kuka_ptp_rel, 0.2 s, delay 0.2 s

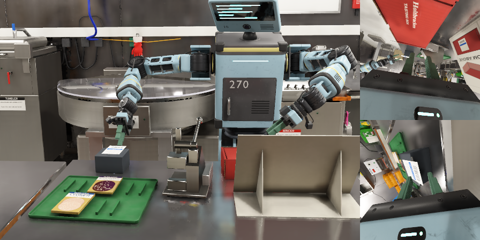R joints 110 104 -130 105 26 -9 -32, 404 -600 943, 82 -6 -57, -56 4 -82, 40. L joints 114 25 -127 75 -11 41 96, 565 50 1035, 4 -77 -64, 100 5 0, 29. Torso joints 501. Base. Camera 2194 -175 1493, -97 -8 -24, -8 100 -1

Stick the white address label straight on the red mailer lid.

R: PTP_REL {A1 1.20, A2 -1.16, A3 -1.29, A4 -0.94, A5 -0.72, A6 0.07, A7 1.38}
L: PTP_REL {A1 -0.02, A2 -0.03, A3 0.00, A4 -0.05, A5 0.01, A6 0.02, A7 0.00}
